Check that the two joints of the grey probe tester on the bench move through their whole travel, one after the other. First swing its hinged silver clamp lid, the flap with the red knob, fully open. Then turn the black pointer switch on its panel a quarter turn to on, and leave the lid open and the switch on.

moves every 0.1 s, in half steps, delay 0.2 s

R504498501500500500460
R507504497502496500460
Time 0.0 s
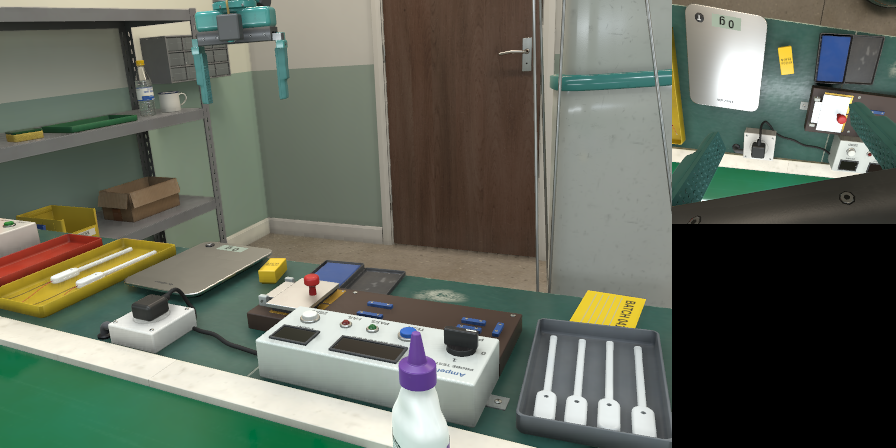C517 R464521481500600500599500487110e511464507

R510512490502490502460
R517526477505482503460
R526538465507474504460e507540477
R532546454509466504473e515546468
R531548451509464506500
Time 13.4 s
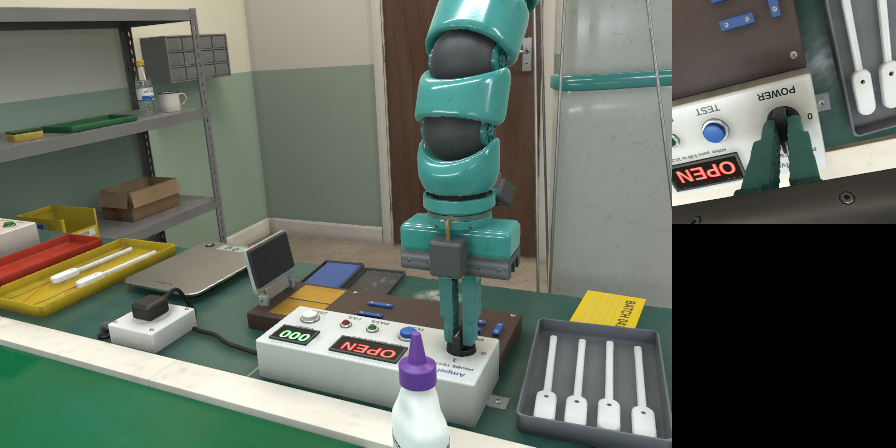C517 R527581392500600500587500451015e554479425

R502494502
R500480502
R500460502500500500535
R502438502
R502422500
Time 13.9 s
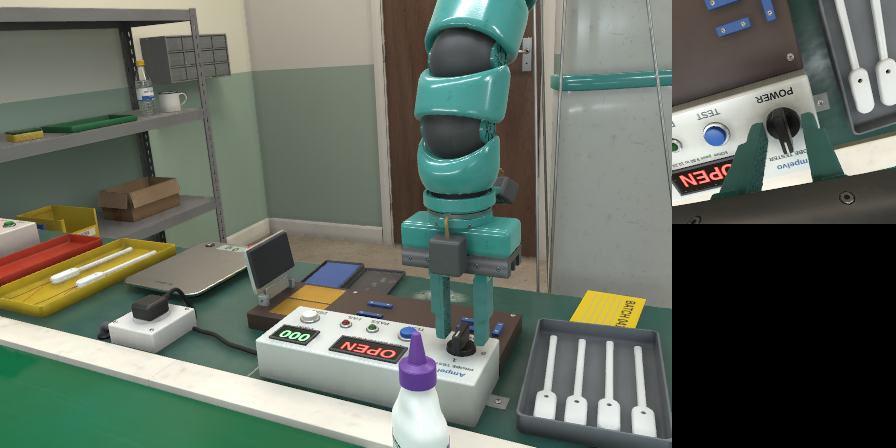C517 R528578392501600500586499448041e553473423

R504432503
R502450502
R500472502
R502490502
hold
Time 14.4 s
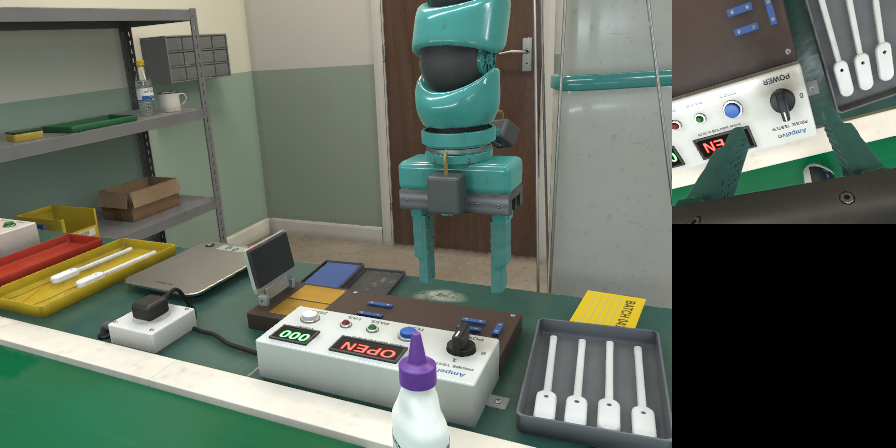C517 R528563392501600500586499448066e553456420

hold
hold
hold
hold
hold
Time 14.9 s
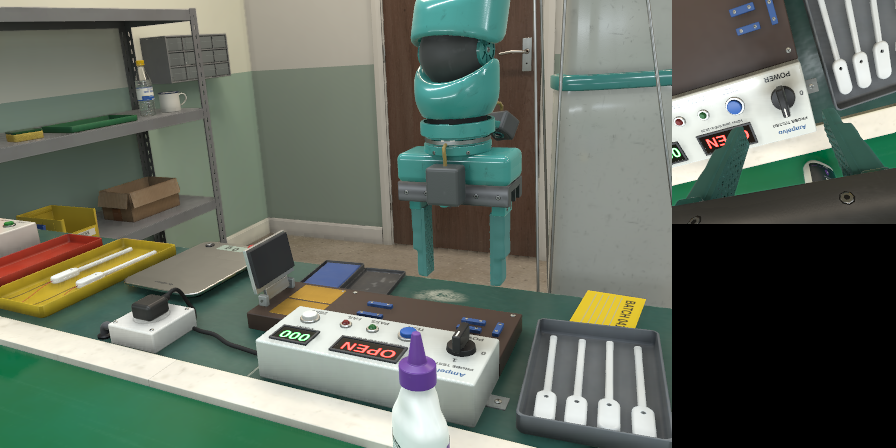C517 R528563392501600500586499448066e553457420

hold
hold
hold
hold
hold
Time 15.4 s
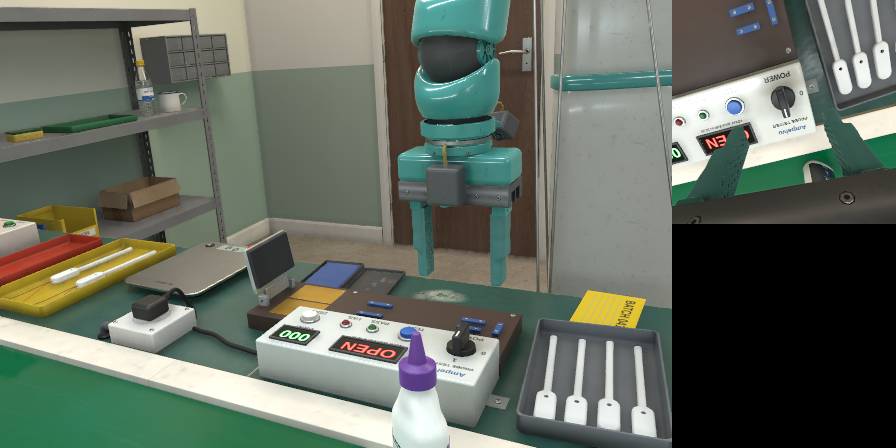C517 R528563392501600500586499448066e553457420

done
